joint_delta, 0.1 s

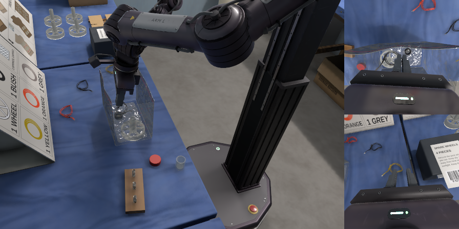R joints 43 60 -123 97 40 -39 -93, 404 -320 58, 73 -8 -68, -11 -99 0, 26. L joints 58 9 -91 69 -64 -34 -46, 478 -12 97, 17 -2 -99, -12 -99 -1, 3. Torso joints 917. Base. Camera 613 687 748, -29 -65 -70, -94 34 8

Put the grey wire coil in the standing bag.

R500500500499500500500500 L471483473442574506453518 B500500500
